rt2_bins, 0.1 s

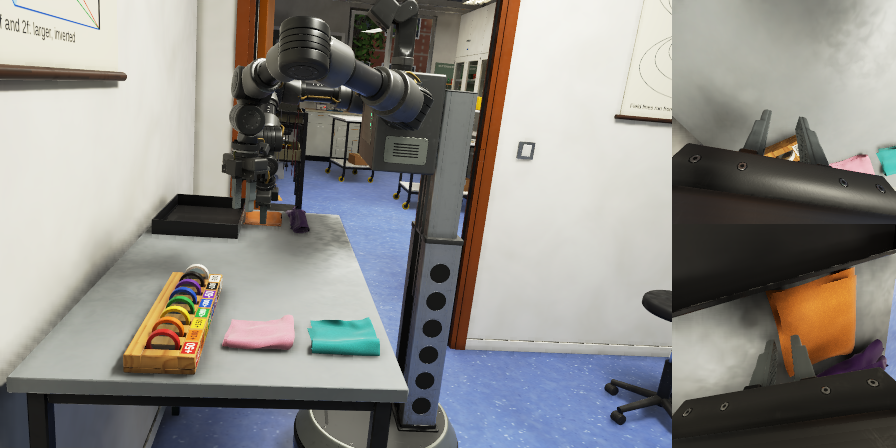R 433 -114 27, 1 -34 -94, 1 -94 34, 19. L 460 327 167, 0 0 -100, -76 65 0, 33. Base. Camera 337 1621 464, -8 -97 -25, -99 6 9

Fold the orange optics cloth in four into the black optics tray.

0 127 131 129 131 128 128 204 128 128 128 128 128 128 178 128 128 128
